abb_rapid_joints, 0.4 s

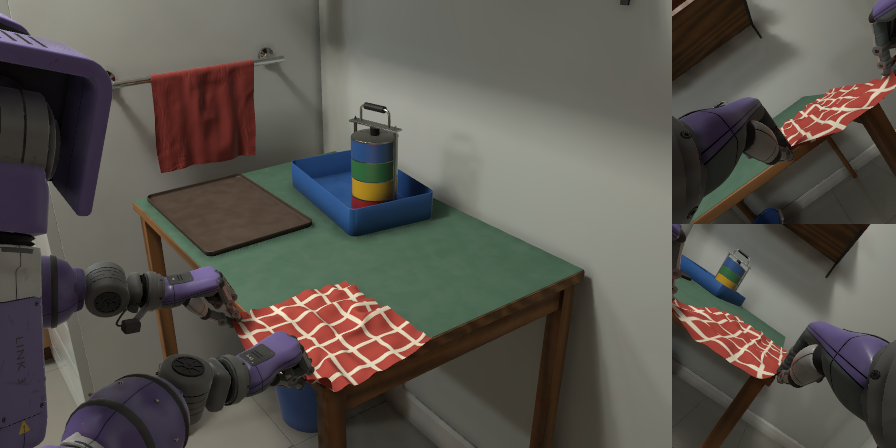R joints -5 25 -32 108 -66 -28 83, 372 -100 813, 57 9 -82, 81 12 58, 0, tips 12 41 125, 17 50 125, 6 45 63, -10 43 55. L joints -15 5 -10 109 -10 -7 9, 364 113 811, 56 -10 -82, -81 14 -57, 0, tips 15 -38 126, 17 -51 126, 6 -45 63, -10 -43 56. Torso joints 508. Base. Camera -24 -825 1461, 49 76 -43, 83 -55 -2
T_ROB_R: MoveAbsJ [-4.9,24.7,-32.3,107.7,-65.7,-27.9,82.8], vmax, fine, tool0;
T_ROB_R: g_MoveTo 0.0;
T_ROB_R: Set_thumb [11.7,41.2,124.7];
T_ROB_R: Set_index [16.9,49.6,124.9];
T_ROB_R: Set_middle [6.3,44.8,63.0];
T_ROB_R: Set_ring [-10.1,43.1,55.5];
T_ROB_L: MoveAbsJ [-15.0,4.5,-9.7,108.6,-9.7,-7.2,9.2], vmax, fine, tool0;
T_ROB_L: g_MoveTo 0.0;
T_ROB_L: Set_thumb [14.7,-37.9,125.5];
T_ROB_L: Set_index [17.0,-51.3,125.6];
T_ROB_L: Set_middle [6.3,-44.8,62.8];
T_ROB_L: Set_ring [-10.0,-43.1,55.8];
Set_torso [508.3];
Set_base [0.0,0.0,0.0];

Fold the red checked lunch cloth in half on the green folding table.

T_ROB_R: MoveAbsJ [4.7,34.6,-41.3,124.5,-23.2,-55.7,55.7], vmax, fine, tool0;
T_ROB_R: g_MoveTo 0.6;
T_ROB_R: Set_thumb [17.7,64.4,115.1];
T_ROB_R: Set_index [21.0,30.3,115.7];
T_ROB_R: Set_middle [6.3,44.0,63.5];
T_ROB_R: Set_ring [-10.0,42.9,55.5];
T_ROB_L: MoveAbsJ [-11.4,11.5,-16.3,125.4,-10.5,-45.0,17.2], vmax, fine, tool0;
T_ROB_L: Set_thumb [17.7,-64.5,114.4];
T_ROB_L: Set_index [20.9,-27.7,115.0];
T_ROB_L: Set_middle [6.3,-44.1,63.3];
T_ROB_L: Set_ring [-10.8,-42.6,55.6];
